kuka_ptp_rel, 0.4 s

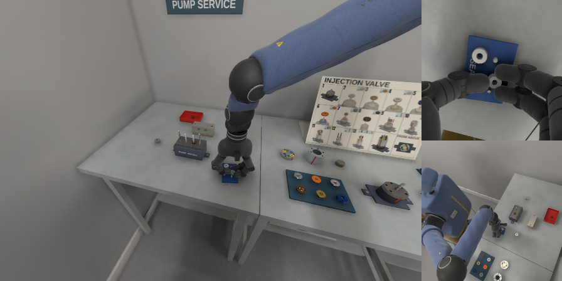R joints 128 24 -118 137 -59 16 -77, 504 -58 9, 0 0 -100, 10 -99 0, 5, tips 0 -14 158, 15 13 160, -15 14 160. Torso joints 503. Base. Head 3 40. Camera 140 1 478, 76 4 -65, 5 -100 0

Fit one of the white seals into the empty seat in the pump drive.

PTP_REL {A1 3.60, A2 1.17, A3 2.20, A4 -0.56, A5 -0.89, A6 5.39, A7 4.61}
GRIP(0.0)
